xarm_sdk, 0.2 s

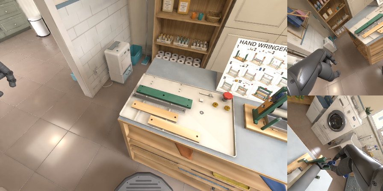R 287 -821 1090, -23 4 -97, -15 -99 -1, 5, tips 16 32 124, 16 58 126, 7 45 63, -10 43 56, -22 42 51. L 327 403 1163, 0 0 -100, -94 34 0, 11, tips 15 -28 124, 15 -66 125, 6 -43 74, -10 -40 66, -22 -39 60. Base. Head 0 50. Camera 70 -1 1438, 64 0 -77, 0 -100 0
right.set_servo_cartesian([287.4, -821.0, 1090.1, -179.6, 13.8, -8.8])
right.set_gripper_position(41)
right.move_thumb(15.9, 32.2, 124.2)
right.move_index(16.1, 58.2, 125.6)
right.move_middle(6.6, 45.3, 62.9)
right.move_ring(-10.3, 42.7, 56.2)
right.move_little(-21.9, 41.7, 51.1)
left.set_servo_cartesian([326.5, 402.8, 1163.2, 179.9, 0.0, -109.7])
left.set_gripper_position(101)
left.move_thumb(14.9, -28.1, 124.2)
left.move_index(15.4, -66.2, 125.5)
left.move_middle(6.2, -43.0, 73.8)
left.move_ring(-10.3, -40.5, 66.0)
left.move_little(-21.7, -38.8, 59.7)
base.move(0.0, 0.0, 0.0)
head.move(0.0, 50.0)

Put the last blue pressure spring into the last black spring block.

right.set_servo_cartesian([288.4, -820.9, 1090.1, -180.1, 14.2, -8.9])
right.set_gripper_position(0)
right.move_thumb(16.6, 41.9, 121.4)
right.move_index(16.8, 49.1, 122.7)
right.move_middle(6.5, 44.8, 63.1)
right.move_ring(-10.7, 42.3, 55.7)
right.move_little(-21.2, 40.8, 51.8)
left.set_servo_cartesian([326.5, 402.5, 1163.3, 179.8, 0.0, -109.7])
left.set_gripper_position(100)
left.move_thumb(15.0, -27.9, 124.3)
left.move_index(15.2, -65.7, 125.4)
left.move_middle(5.8, -43.3, 73.4)
left.move_ring(-10.3, -40.6, 66.1)
left.move_little(-21.5, -38.8, 59.7)
